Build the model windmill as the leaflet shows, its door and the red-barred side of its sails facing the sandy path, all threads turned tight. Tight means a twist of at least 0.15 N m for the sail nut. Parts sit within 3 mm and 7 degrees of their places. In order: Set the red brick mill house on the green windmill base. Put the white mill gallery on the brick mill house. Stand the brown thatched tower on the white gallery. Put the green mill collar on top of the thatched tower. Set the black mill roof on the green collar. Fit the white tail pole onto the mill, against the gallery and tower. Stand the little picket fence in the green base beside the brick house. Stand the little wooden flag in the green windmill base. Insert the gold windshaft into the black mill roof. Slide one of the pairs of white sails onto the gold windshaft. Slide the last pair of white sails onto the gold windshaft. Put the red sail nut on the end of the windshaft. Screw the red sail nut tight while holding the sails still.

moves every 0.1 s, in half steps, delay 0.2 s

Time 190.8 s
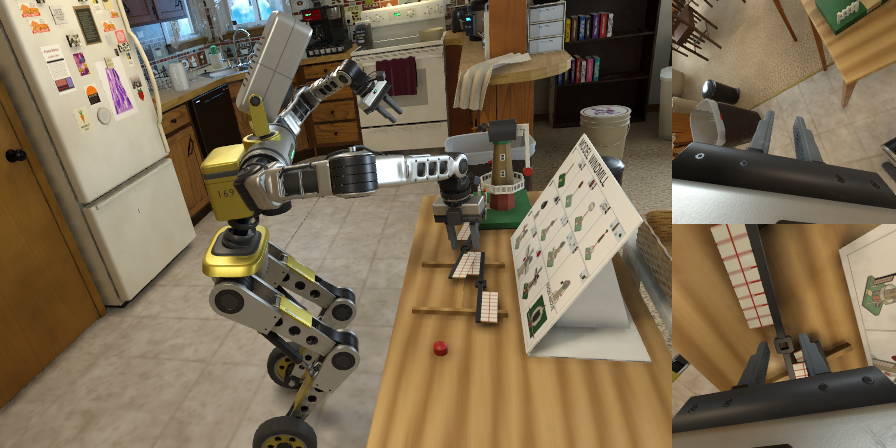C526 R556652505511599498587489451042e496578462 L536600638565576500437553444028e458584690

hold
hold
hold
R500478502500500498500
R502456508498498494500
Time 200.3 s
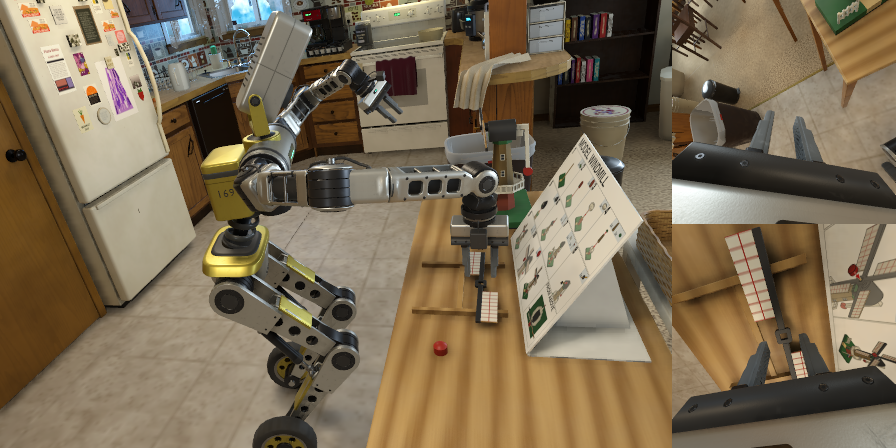C526 R554648466500600500595500470042e485579451 L536600638565576500437553444028e458584690

R500518502
R500506500
R500502500
R500502500500500500470
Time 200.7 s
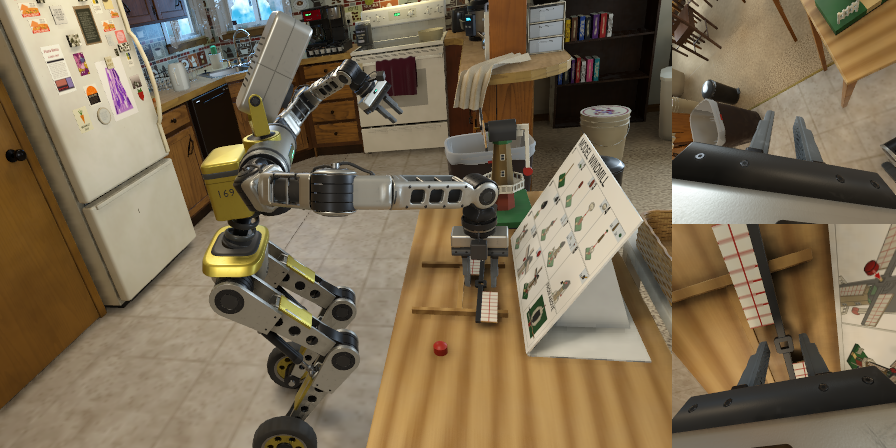C526 R555653466500600500595500470042e486581451 L536600638565576500436553444028e458584690

R500500500
hold
hold
hold
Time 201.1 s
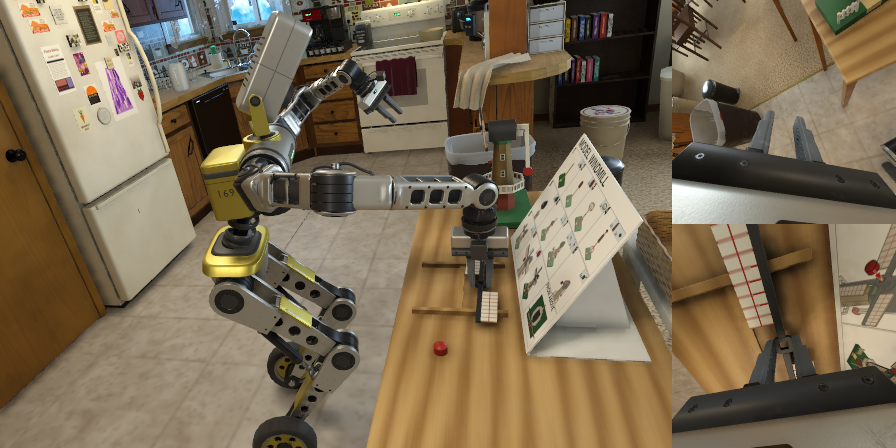C526 R555653466500600500595500470023e486581451 L536600638565576500437553444028e458584690

hold
R500478504498500498500
R500458510496496496500
R500456524494488488500
R500464538490482482500
R501464548486478480500
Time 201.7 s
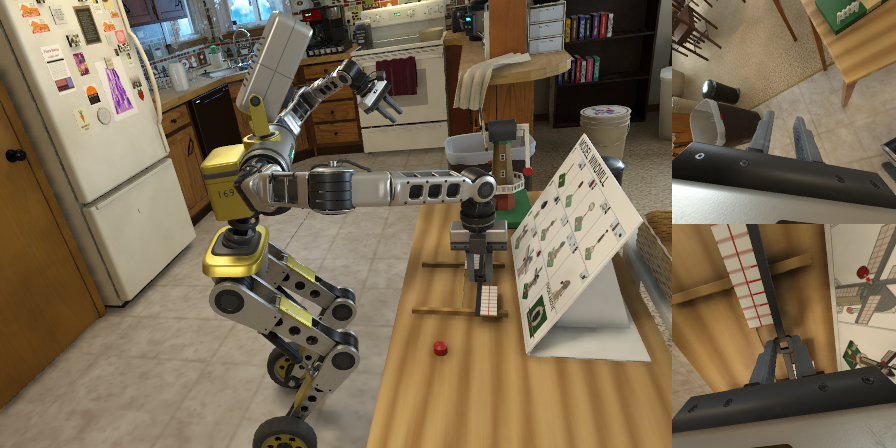C526 R555649467502600498596498471023e485579451 L536600638565576500437553444028e458584690

R503462554484476478500
R503462554484474476500
R501460554486474476500
R501460554486474476500
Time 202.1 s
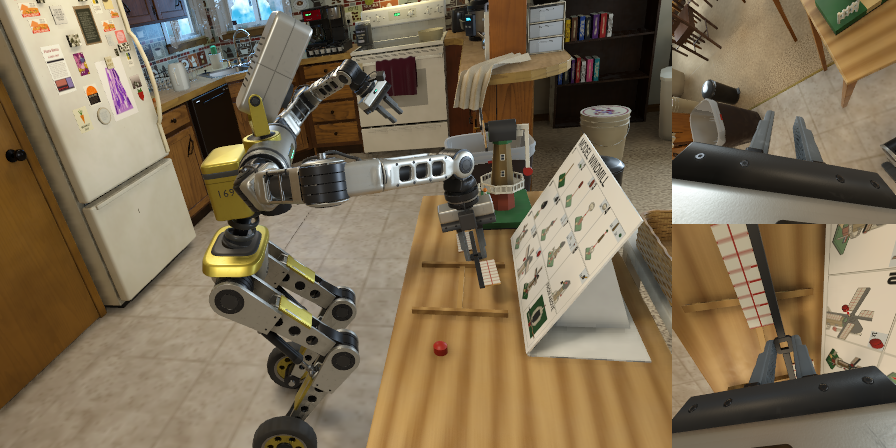C526 R555641477517598490598482487023e482575450 L536600638565576500437553444028e458584690

R501462556486474476500
R503462556486476476500
R503460556486476476500
R501458556484474478500
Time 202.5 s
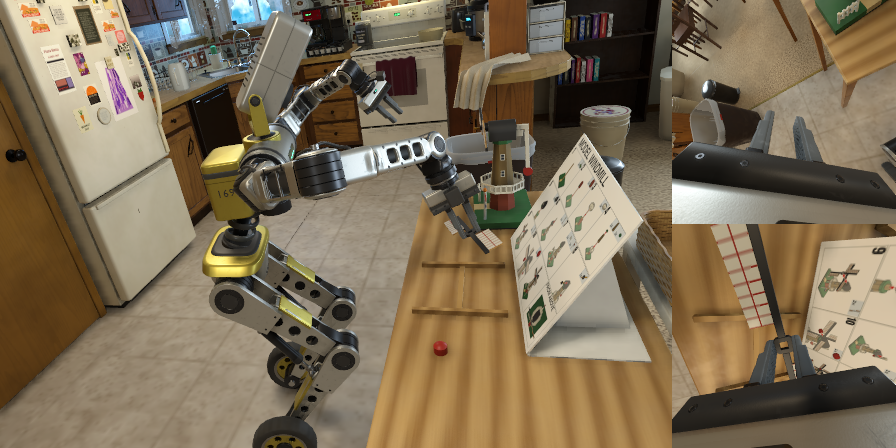C526 R555632489537591484593464510023e481571451 L536600638565576500437553444028e458584690

R501458556484474476500
R501460556484476476500
R501460558484476476500
R501458558482478476500
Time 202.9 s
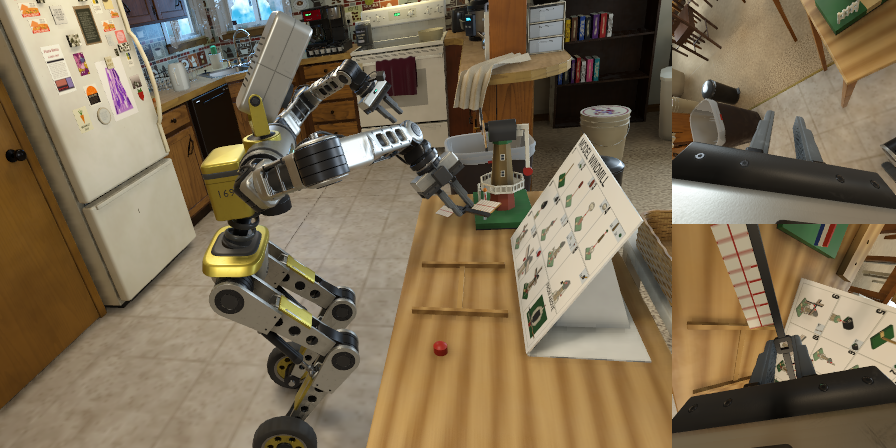C526 R556624499553583482583453529023e483566454 L536600638565576500437553444028e458584690

R499458556480480478500e516468538
R499458556476482478500e517462546
R499458556474482478500
R499458554474484478500
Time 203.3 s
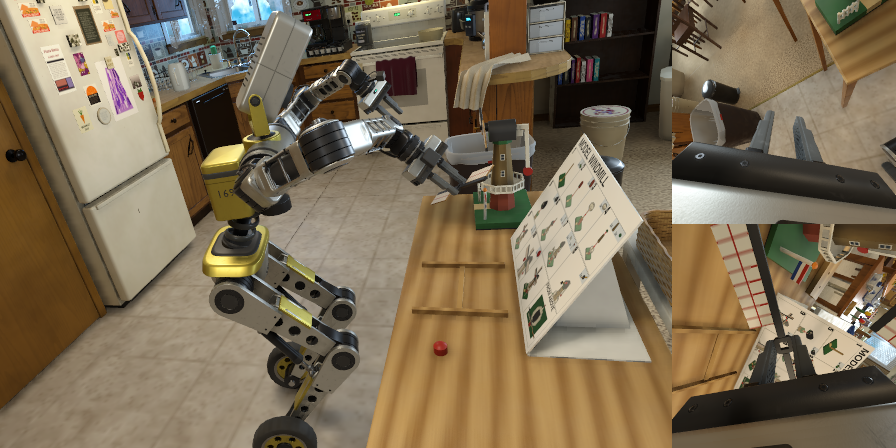C526 R556614513572567482565444552023e486561460 L536600638565576500437553444028e458584690

R501458554474486476500
R501460556474486476500
R505462556472488478500
R511468556472490478500
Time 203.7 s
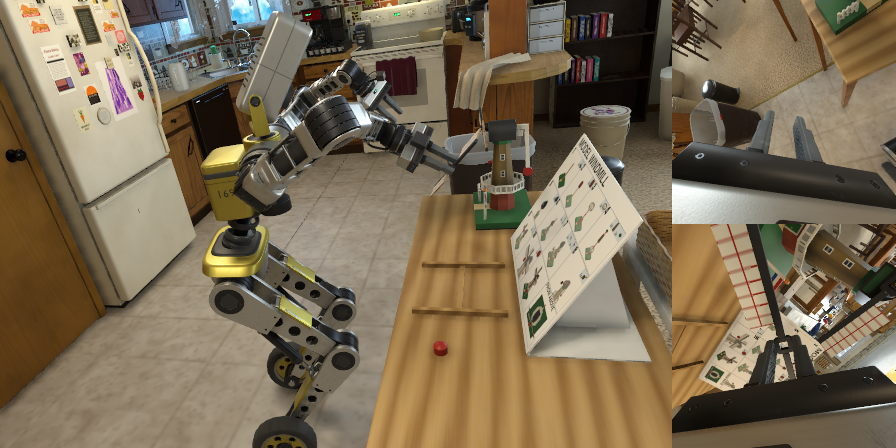C526 R556605525584550479549448570023e490554472 L536600638565576500437553444028e458585690

R517476558470490478500
R525484558470492478500
R531488556470494478500
R535492556470494478500e517500586
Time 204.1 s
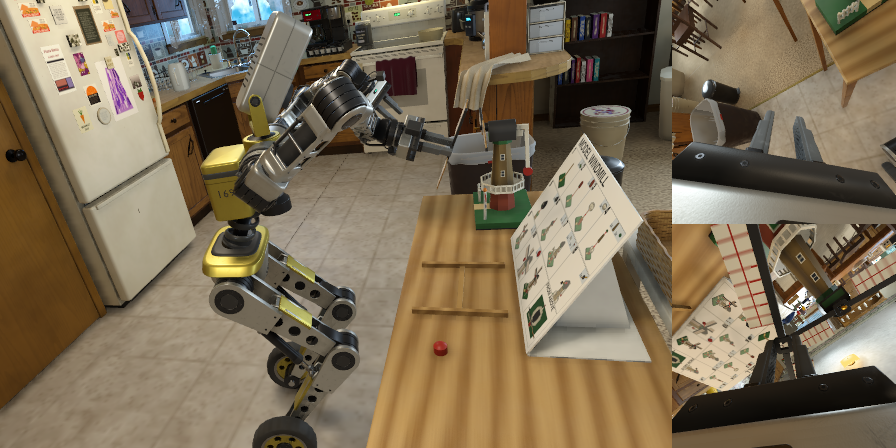C526 R559598538592531478534458584023e494549487 L536600638565576500437553444028e458585690

R535492558470494478500
R533494556472496480500
R531494550474496482500
R532494532480496486500
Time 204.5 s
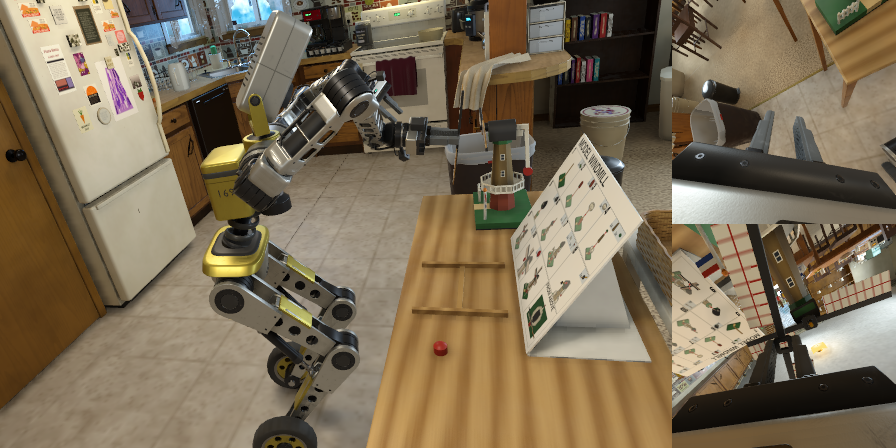C526 R565596549596513477526472592023e498549505 L536599638565576500437554444028e458584690

R532496516488498492500
R520498506
hold
hold
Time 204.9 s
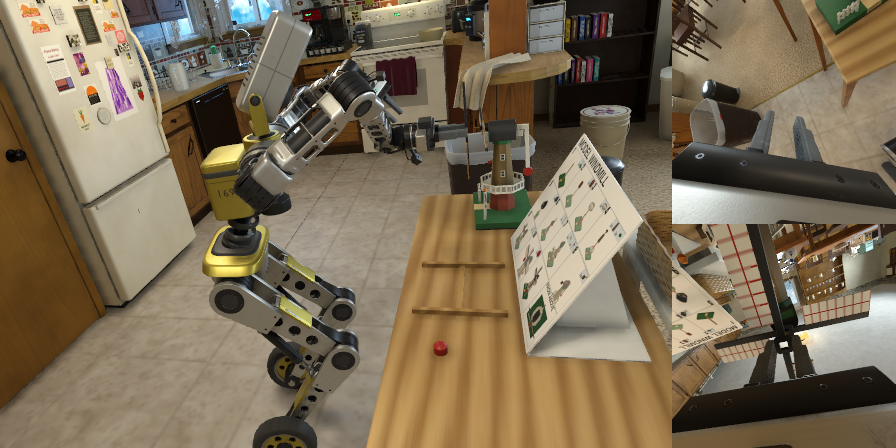C526 R573594557598498478521486597023e500552515 L536600638564576500437553444028e458584690

hold
hold
R508500498
R514500498500498498500
R518500498
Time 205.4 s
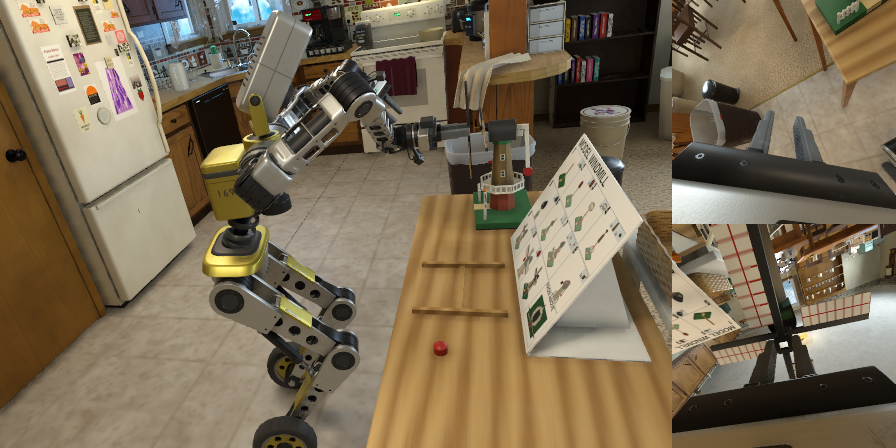C526 R574594558598497478521487597023e500553515 L536600638565576500437553444028e458584690

R518498498
R516498496
R514500496
R510500498
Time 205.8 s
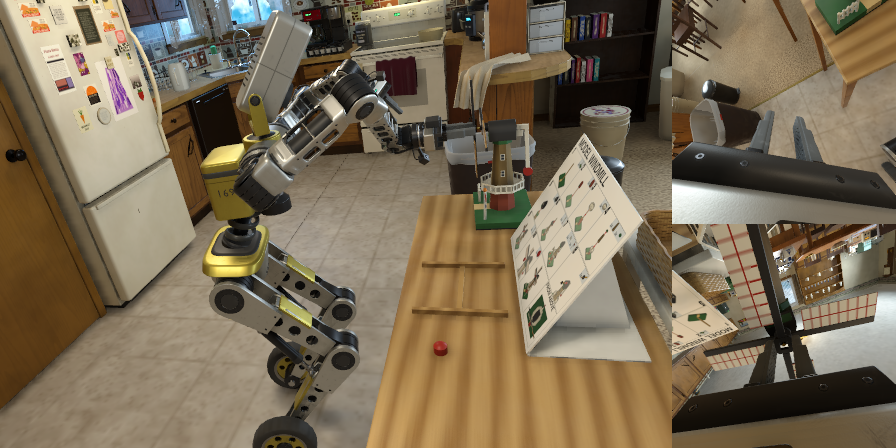C526 R578594557598496479520487597023e501554515 L536600638565576500437553444028e458584690

hold
hold
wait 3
R500500500498502502500
R504500500
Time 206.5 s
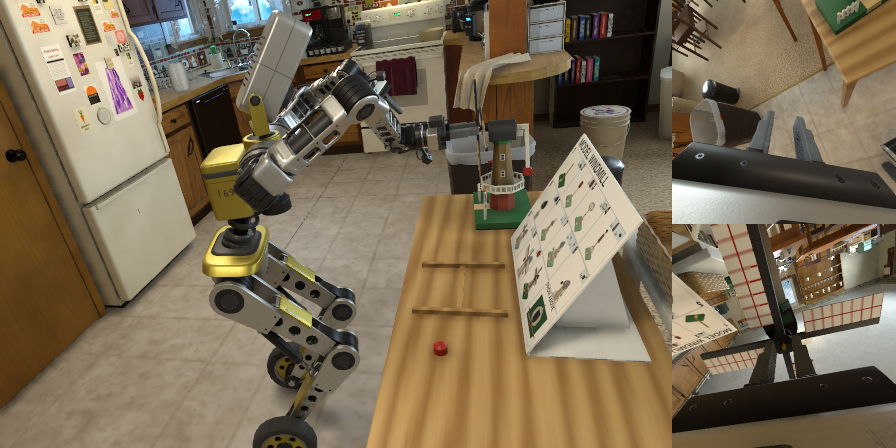C526 R580594557598496479520487597023e502554515 L536600638565576500437553444028e458584690

R508498498
R510500498
R510500498
hold
